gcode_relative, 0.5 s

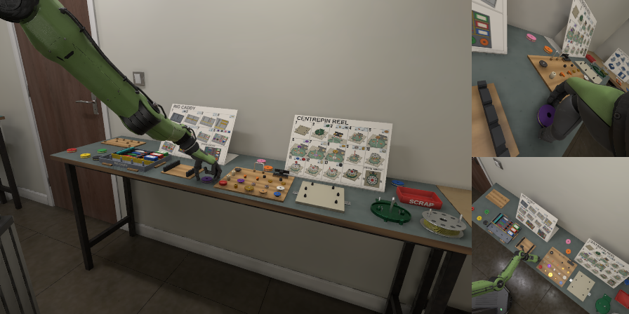R 382 -603 18, 0 0 -100, -11 -99 0, 58, tips 15 10 125, 23 83 126, 6 84 126, -10 40 66. Base. Camera -611 -442 455, 91 -26 -32, -27 -96 3

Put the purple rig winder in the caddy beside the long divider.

G91 G1 X-0.4 Y-0.5 Z-1.8 A0.0 B0.1 C0.8 S48.8
M100 (thumb) 0.0 6.7 0.0
M100 (index) 0.0 -4.7 0.0
M100 (middle) 0.0 -4.7 -0.1
